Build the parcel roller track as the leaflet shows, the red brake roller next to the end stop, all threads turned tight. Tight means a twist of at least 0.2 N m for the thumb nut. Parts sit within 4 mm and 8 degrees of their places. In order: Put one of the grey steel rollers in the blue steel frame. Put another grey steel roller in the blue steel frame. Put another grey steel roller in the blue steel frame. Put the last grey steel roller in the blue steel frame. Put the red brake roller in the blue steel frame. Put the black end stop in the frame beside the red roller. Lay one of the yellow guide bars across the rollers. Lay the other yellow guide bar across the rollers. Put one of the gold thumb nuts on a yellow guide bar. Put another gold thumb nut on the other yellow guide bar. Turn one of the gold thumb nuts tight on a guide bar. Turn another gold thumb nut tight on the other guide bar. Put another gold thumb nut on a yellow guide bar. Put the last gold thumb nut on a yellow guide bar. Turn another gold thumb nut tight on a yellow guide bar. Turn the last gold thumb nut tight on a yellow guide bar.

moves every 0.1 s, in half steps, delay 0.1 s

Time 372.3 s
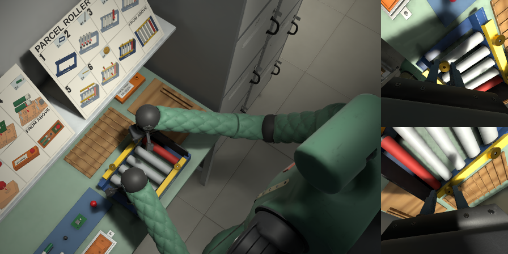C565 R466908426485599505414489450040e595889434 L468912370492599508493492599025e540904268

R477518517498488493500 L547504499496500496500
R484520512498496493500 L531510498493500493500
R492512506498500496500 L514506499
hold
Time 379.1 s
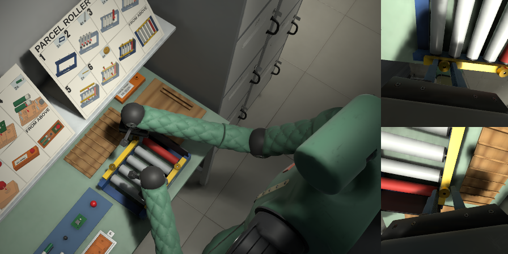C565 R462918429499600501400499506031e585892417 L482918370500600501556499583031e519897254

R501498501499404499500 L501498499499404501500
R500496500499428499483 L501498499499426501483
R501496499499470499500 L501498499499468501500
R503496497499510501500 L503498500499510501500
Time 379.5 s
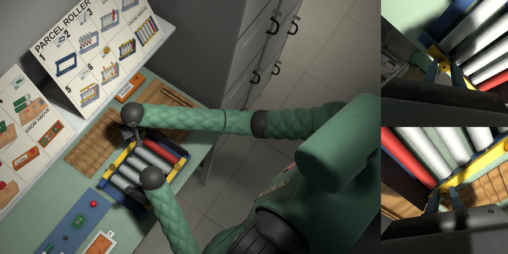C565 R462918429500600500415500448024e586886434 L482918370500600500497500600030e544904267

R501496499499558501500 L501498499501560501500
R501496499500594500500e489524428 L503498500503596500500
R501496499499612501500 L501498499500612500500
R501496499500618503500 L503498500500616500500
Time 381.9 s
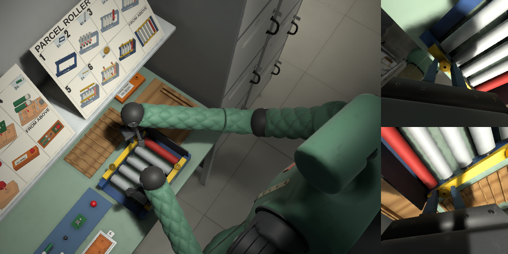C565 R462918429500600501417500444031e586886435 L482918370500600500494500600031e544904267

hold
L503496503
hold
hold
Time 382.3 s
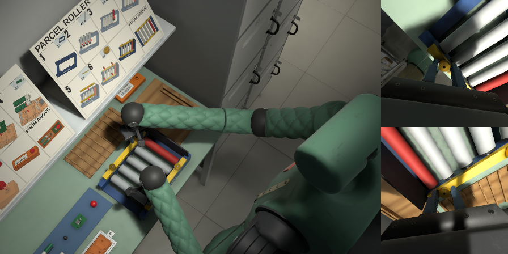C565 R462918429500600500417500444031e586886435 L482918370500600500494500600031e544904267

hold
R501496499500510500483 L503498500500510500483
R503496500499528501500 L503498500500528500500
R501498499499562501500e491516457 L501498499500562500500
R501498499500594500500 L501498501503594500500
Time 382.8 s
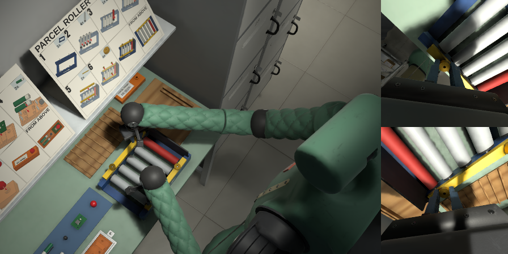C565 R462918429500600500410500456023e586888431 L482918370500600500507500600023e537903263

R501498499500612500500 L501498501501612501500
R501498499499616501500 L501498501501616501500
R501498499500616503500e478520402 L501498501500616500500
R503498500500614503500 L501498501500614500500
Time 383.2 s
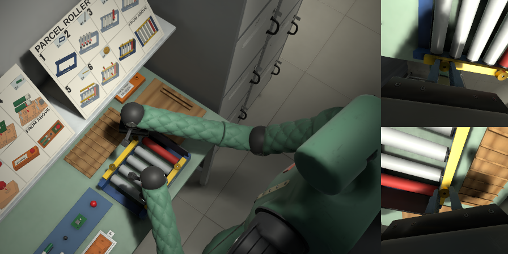C565 R462918429500600501402500521023e584892416 L482918370500600501568499574023e517897253

R503498500500600503500 L501498501500600500500
R503498500500574503510 L501498501500574500510
R503498500499532501508 L501498501501534501508
R503498500499490501500 L501498501501490501500
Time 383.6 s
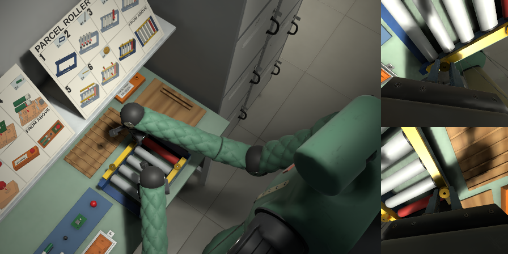C565 R462918429500600501441499581024e580895397 L482918370501600500599499511029e494886247

R501496501500442503500e507494561 L504496501500442500500
R503496500499406501500 L504496501500406500500
R504496501500390500500 L506498500499390501500e620556544
R503496500500384500500 L504498498499384501500
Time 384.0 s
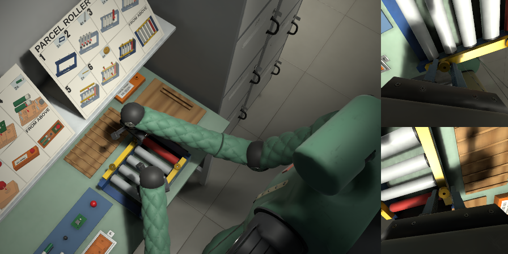C565 R462918429500600500411500546031e584893412 L482918370501600501584499554031e511895251

R503496500500382500500e505466607 L501498499499384501500
R501498499499386499500 L501498499499388501500
R501498501499404499500 L501498499499404501500
R500498500499426499483 L503498500500424500483
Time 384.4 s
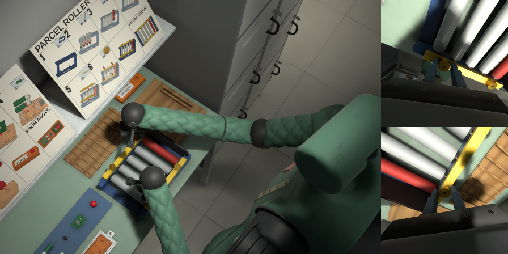C565 R462918429500600501403500477031e586889427 L482918370500600500529500596031e532901260

R503496500499468499500 L501498499500468500500
R503496497499510501500 L501498499499510501500
R501496499499560501500 L501498501499560501500
R501496499499596501500e489526428 L501498501501596501500
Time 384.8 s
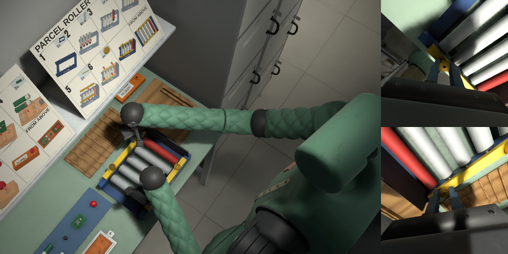C565 R462918429500600500411500455023e586888431 L482918370500600500505500600023e538903263

R501496499499614501500 L501498501501616501500
R501496499500616503500 L501498501500616500500
R501496499500618503500 L501496501500618500500
R501496499499616501500e472516399 L501496501501616501500
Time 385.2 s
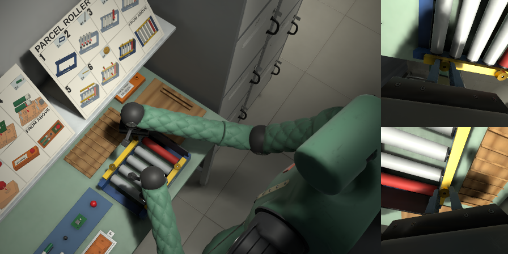C565 R462918429500600501402500520023e585892417 L482918370500600500567499575023e518897254

R501496499499600501500 L501498501501600501500
R501496499500576503510 L501498501500576500510
R503498500500534503508 L503498503500536500508
R503498500499490501500 L503498503501492501500
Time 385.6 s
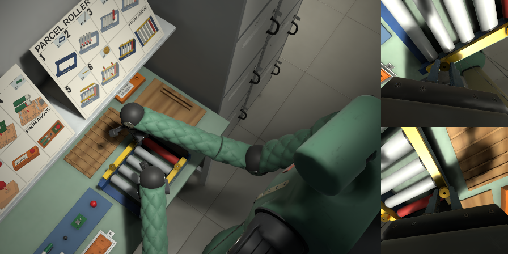C565 R462918429501600501440499580029e581895398 L482918370501600500599499511029e494886247

R503498503499444501500e507492558 L503498503501442501500
R503496500499408501500 L503498500500406500500
R504498501500388500500 L504498498497388500500
R503498500499384499500e507474606 L504498498499386501500
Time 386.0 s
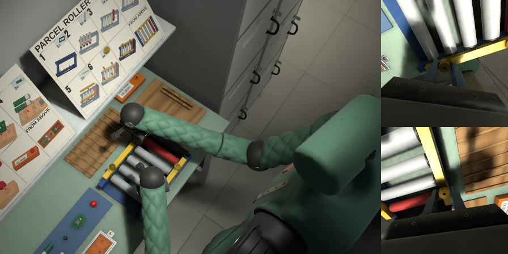C565 R462918429500600501416499554031e583894407 L482918370501600501589499546031e505892249

R501498501499384499500 L503498500499384501500
R501496501499388499500 L501498499499386501500
R501496499497404500500 L500498500499404501500
R501496499499426501483 L503498500499426501483
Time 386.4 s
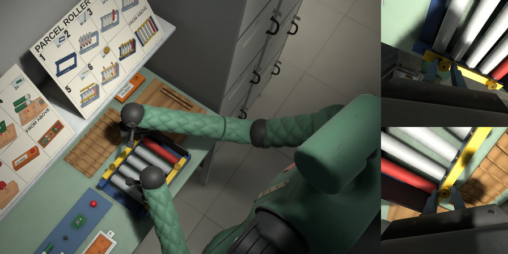C565 R462918429500600501403500477031e586889427 L482918370500600500528500596031e531901260

R503498500500468500500e494484530 L501498499499468501500
R501498499500510500500 L501498499500510500500
R501496499500560500500 L500496500501560501500
R501496499499594501500 L501496501501596501500
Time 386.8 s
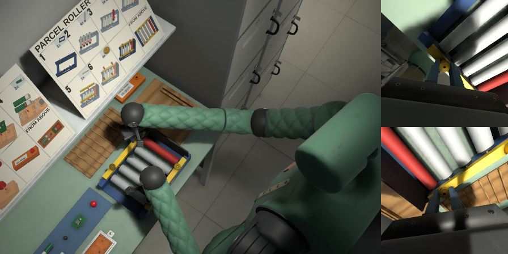C565 R462918429500600500413500451023e586886434 L482918370500600500502500600023e541903265

R501496499499614501500 L501496501501614501500
R501496499499618501500e481524402 L501496501501618501500
R500496500500620503500 L501496501501620501500
R501496501500614503500 L501496501501614501500
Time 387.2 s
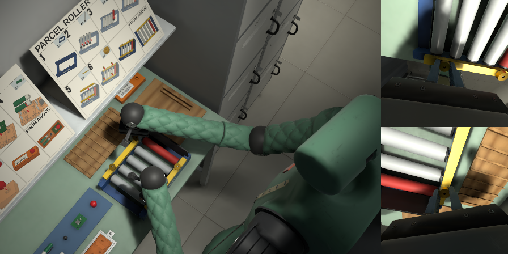C565 R462918429500600501402500522023e585892416 L482919370500600500567500574023e516896253

R503496500500598503500e475510415 L501496501500598500500
R503496500500576503510 L501496501500578500510
R503496500500534503508 L503496503500534500508
R503496500500492503500 L503496503500492500500
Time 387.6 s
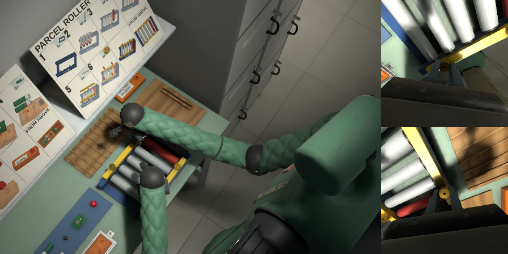C565 R462918429501600501440500580023e581895398 L482918370501600500599499511033e494886247

R503496500499442501500 L504498501500444500500
R504496501500406500500e510486590 L503498500499408501500
R503498503500388500500 L503498500499388501500
R501498501500386500500 L503498500499386501500
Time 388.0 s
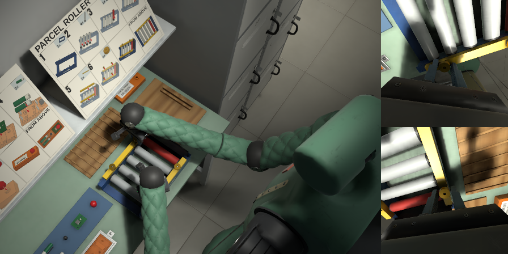C565 R462918429500600501416499554031e583894407 L482918370501600500589499545031e504891249

R500498500499384499500e504468603 L503498500499384501500e635550563
R503496500499388499500 L501498499499388501500
R501496501499402499500 L503498500499402501500
R503496500497424500500 L503498500499424501500
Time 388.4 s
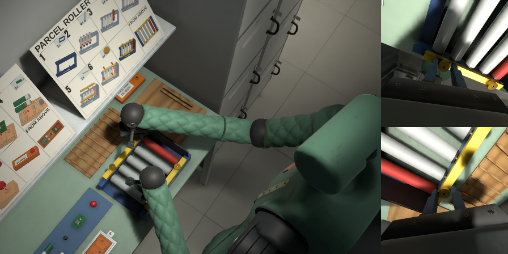C565 R462918429500600501403500477031e586889428 L482918370501600500529500596031e531901260

R501496499497458500500 L501498499499458501500
R501498499
R501498499500498500500 L500496497500498503500
hold
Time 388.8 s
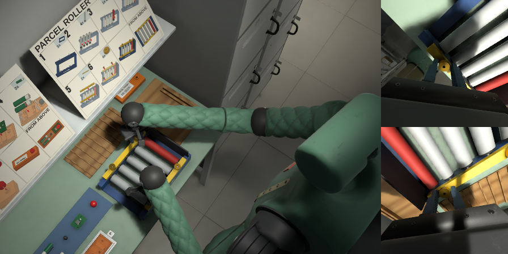C565 R462918429500600500417500444031e586886435 L482919370501600500493500600031e543904267

R503496500500502500483 L503496500500502500483
R501496501500512500500 L503498503500512500500
R501496501500528500500 L501498501500528500500
R500496500501562501500e492516458 L501498501500562500500
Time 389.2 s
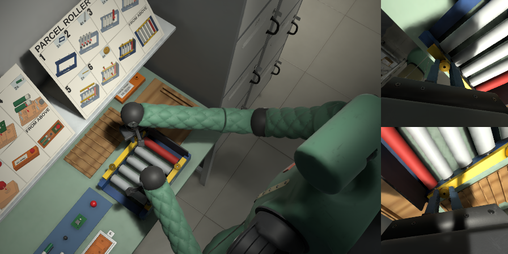C565 R462918429500600500416500446023e586886435 L482918370500600500496500600024e543904266

R500496500501594501500 L501498501500594500500
R501496499499614501500 L501498501501614501500
R501496499500616503500 L501498501501616501500
R501496499500614503500e480520403 L501498501501616501500
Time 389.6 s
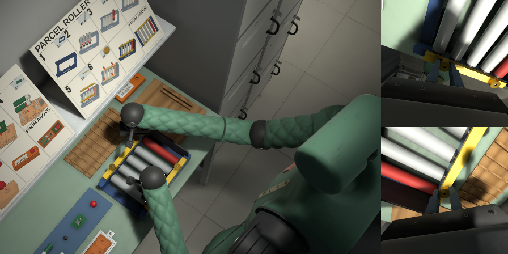C565 R462918429500600501401500512023e585892416 L482918370500600500560500580023e516896253

R501496501500612503500 L501498501500614500500
R501496501500600503500 L501498501500598500500
R503496500500576503510e478504432 L501498501500574500510
R503496500500532503508 L501498501500532500508
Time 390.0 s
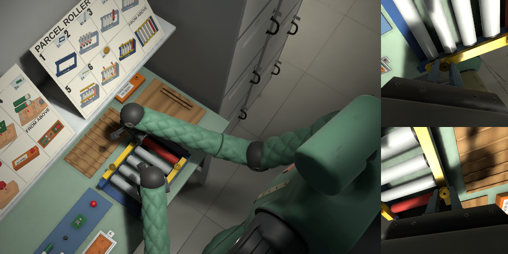C565 R462918429501600501429500571023e582895402 L482918370501600500597499526023e498888248

R503496500500492503500 L501498501500492500500
R501496501499442501500 L504498501500444500500
R503496500499406501500e512486589 L504496501500408500500
R504496501500388500500 L506496500499388501500
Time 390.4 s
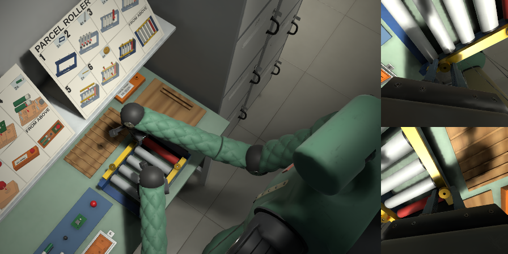C565 R462918429500600501428499569031e582895402 L482919370501600500596499528031e498889248

R504498501500382500500 L503496500499382501500
R503498500499384499500e504468603 L503498500499384501500
R501498499499386499500 L501500499499386501500
R500496500499404499500 L501498499499404501500
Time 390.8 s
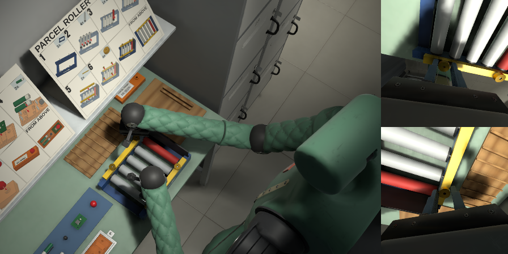C565 R463918429500600501400500496031e586890423 L482918370501600501547499588031e524899256

R501498499497426500483 L501498499499426501483
R503496500497466500500 L501498499499466501500
R503498500500510500500 L503498500499510501500
R501496499500560500500 L501498501501560501500
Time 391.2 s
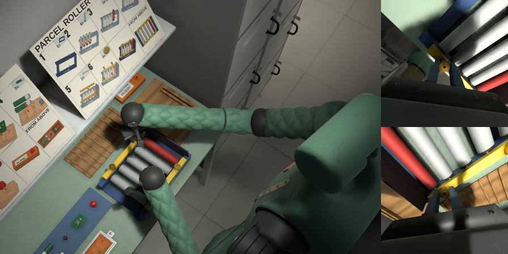C565 R462918429500600500415500447024e586886435 L482918370500600500497500600024e541903265

R501496499500596500500e489526428 L501498501501596501500
R501496499499614501500 L501498501501616501500
R500496500500616503500 L501498501500616500500
R501496501500618503500e478522399 L501498501501616501500
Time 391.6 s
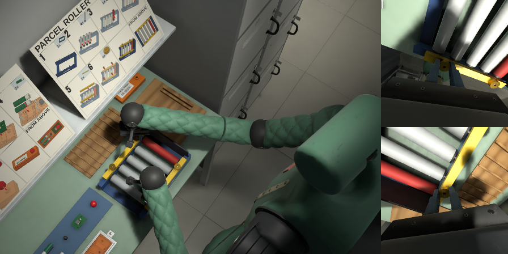C565 R462918429500600500401500511023e585892417 L482918370500600500560499580023e515896253

R501496501500614503500 L501498501501614501500
R503496500500600503500 L501498501501600501500
R503496500500576503510e478504435 L501498501500576500510
R503496500500534503508 L501498501500534500508
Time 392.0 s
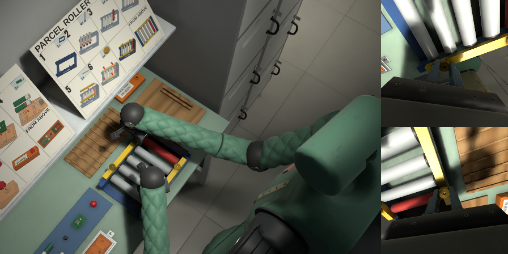C565 R462918429500600501429500570023e582895402 L482918370501600501597499526023e498888247

R503496500499492501500 L501498501500492500500
R503498500500444500500 L504496501500442500500
R503496500500408500500e510486587 L504496501499408501500
R504496501500388500500 L506498500499388501500
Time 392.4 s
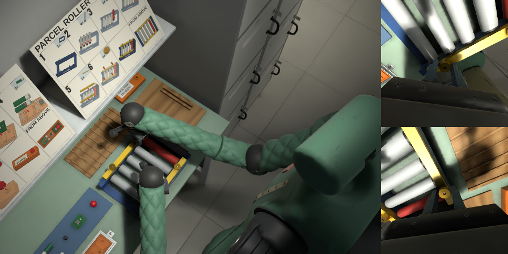C565 R462918429500600501428500570031e582895403 L482918370501600501596499528031e498888248

R503496503500382500500 L503498500499384501500
R501498501499384499500 L501498499499384501500e630548561
R500498500499388499500 L501498499499388501500
R501498501497404500500e497464584 L503498500499402501500
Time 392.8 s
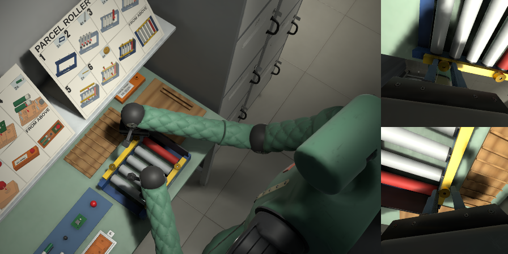C565 R462918429500600501401500486031e586889428 L482918370501600500537499593031e530901259

R503498500497428500483 L501498499499428501483
R503496500500468500500 L501498499499468501500
R500496497500510500500 L501498499499512501500
R501496499500558500500 L501498501501558501500
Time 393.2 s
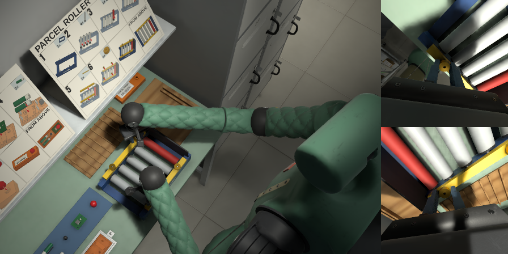C565 R462918429500600501414500449024e586886435 L482918370500600500499500600024e539903264

R501496499499594501500 L501498501501596501500
R501496499499612501500 L501498501500614500500
R501496499500616503500e481526405 L501498501500616500500
R501496499500620503500 L501498501501618501500
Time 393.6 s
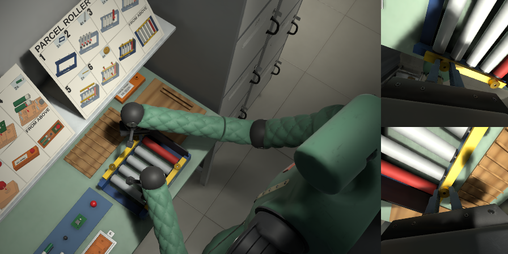C565 R462918430500600501401500510023e585892418 L482918370500600500559500580023e515896253

R501496499500616503500 L503498503501614501500
R501496499500598503500e475510415 L501498501501598501500
R501496499500576503510 L501498501500576500510
R501496499500534503508 L501498501500534500508
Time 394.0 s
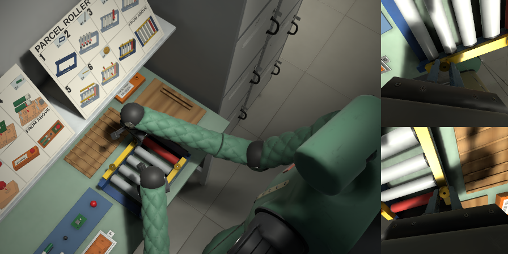C565 R463918430501600501429500570023e582895403 L482918370501600501596499527023e497888247

R500496500499492501500 L501498501500492500500
R500496500499442501500 L501498501500442500500
R503496500499406501500e513486590 L504496501499406501500
R504496501499390501500 L506496500499390501500
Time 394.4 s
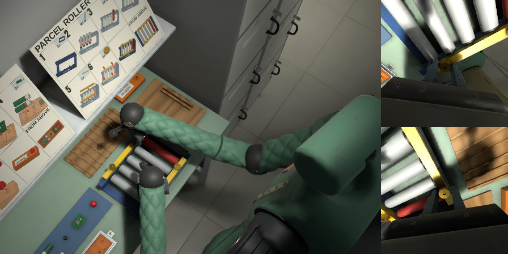C565 R462918429500600501427500569031e582895403 L482919370501600501596499528031e497888248

R506496503500386500500 L504496501499386501500
R503498500500386500500 L503498500499386501500
R503498500499388499500e502462599 L501498499499386501500
R501498501499406499500 L501498499499404501500
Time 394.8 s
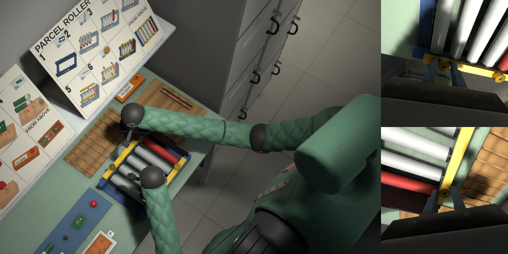C565 R462918429500600501401500486031e586889428 L482918370501600500538500593031e529901259

R501496501499426499500 L501498499499424501500
R501498499497458500500 L503498500499458501500
R501496499499484501500
R501496499
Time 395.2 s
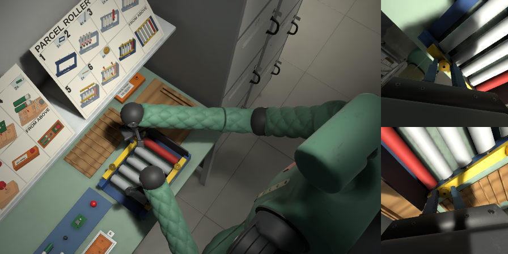C565 R462918430500600500416500445031e586885436 L482918370501600500494500600031e541903265

hold
hold
hold
R503498500500510500483 L501498501501510501483
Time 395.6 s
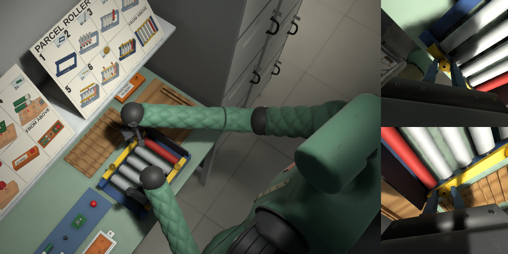C565 R462918429500600500417500444031e587885436 L482918370500600500494500600031e541903266

R503498500500528500500 L501498501501528501500
R503496500500562500500 L501498499500562500500
R501496499500594500500 L503496503500594500500
R501496499501614501500e486530412 L503496503500614500500
